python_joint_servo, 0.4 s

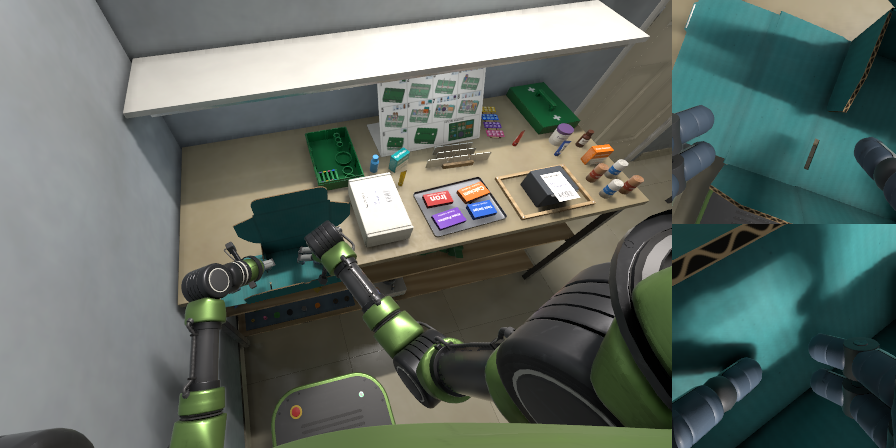R joints -22 3 87 -14 -87 -47, 515 -33 829, 35 43 -83, 19 84 52, 27, tips 0 -22 145, 12 22 146, -12 23 147. L joints -6 -12 110 34 -67 102, 476 137 888, 33 7 -94, 30 -95 3, 81, tips 0 50 145, 12 -48 147, -12 -48 147. Torso joints 716. Base. Head -13 58. Camera 94 -15 1707, 51 -12 -85, -23 -97 0
right.servo_j([-0.382, 0.056, 1.523, -0.246, -1.522, -0.816])
right.gripper.move(0.027)
right.move_thumb(0.000, -0.022, 0.145)
right.move_index(0.012, 0.022, 0.146)
right.move_middle(-0.012, 0.023, 0.147)
left.servo_j([-0.108, -0.204, 1.920, 0.586, -1.169, 1.781])
left.gripper.move(0.081)
left.move_thumb(0.000, 0.050, 0.145)
left.move_index(0.012, -0.048, 0.147)
left.move_middle(-0.012, -0.048, 0.147)
torso.move(0.716)
base.move(0.000, 0.000, 0.000)
head.move(-0.230, 1.018)

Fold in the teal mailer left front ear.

right.servo_j([-0.378, 0.058, 1.485, -0.239, -1.491, -0.815])
right.gripper.move(0.055)
right.move_thumb(0.000, -0.050, 0.148)
right.move_index(0.012, 0.023, 0.147)
right.move_middle(-0.012, 0.022, 0.147)
left.servo_j([0.054, -0.393, 2.105, 0.634, -1.265, 1.878])
left.gripper.move(0.080)
left.move_thumb(0.000, 0.049, 0.145)
torso.move(0.714)
